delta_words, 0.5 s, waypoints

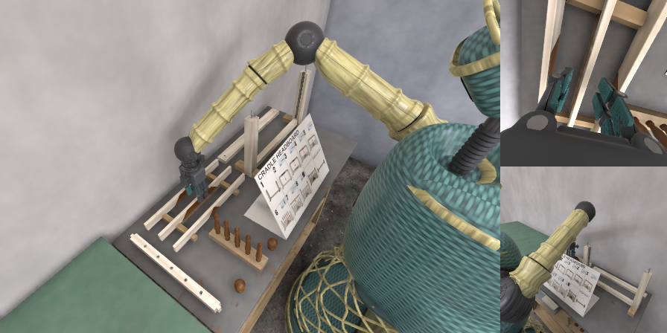R -193 841 634, 1 100 0, 82 0 -57, 47. Base. Camera 919, 1 74 68, 100 -2 0

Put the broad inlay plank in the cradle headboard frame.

R right 1 down 43 near 2 tipaway 0 B500500500
